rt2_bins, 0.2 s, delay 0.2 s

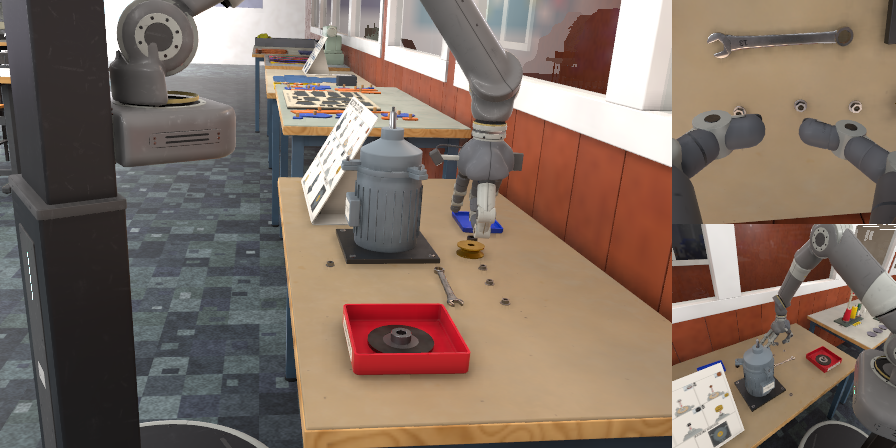R 567 -255 115, -1 0 -100, 64 77 -1, 25, tips 0 -27 158, 30 124 158, 0 22 159, -30 121 160. Base. Camera -317 -1035 488, 55 77 -31, 82 -57 4

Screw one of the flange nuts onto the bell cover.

0 128 112 114 129 128 140 215 128 128 128 128 128 129 128 129 129 128 130 127 128 128 128
